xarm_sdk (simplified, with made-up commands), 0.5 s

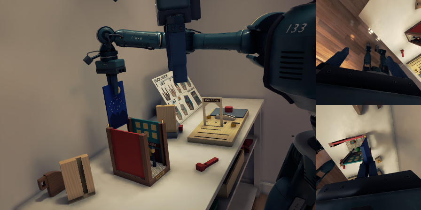R 605 -318 326, 0 1 -100, 79 -61 0, 5. L 402 205 470, 0 0 -100, 0 -100 0, 110. Base. Camera 437 653 540, 1 -96 -28, -99 2 -11
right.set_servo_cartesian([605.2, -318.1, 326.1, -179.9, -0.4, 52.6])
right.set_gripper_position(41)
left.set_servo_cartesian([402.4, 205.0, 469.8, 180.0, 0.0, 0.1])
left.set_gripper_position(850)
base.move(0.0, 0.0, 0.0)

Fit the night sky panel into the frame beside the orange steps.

right.set_servo_cartesian([605.2, -318.0, 230.4, -179.9, -0.4, 52.6])
right.set_gripper_position(3)
left.set_servo_cartesian([402.7, 204.7, 469.7, 180.0, 0.0, 0.1])
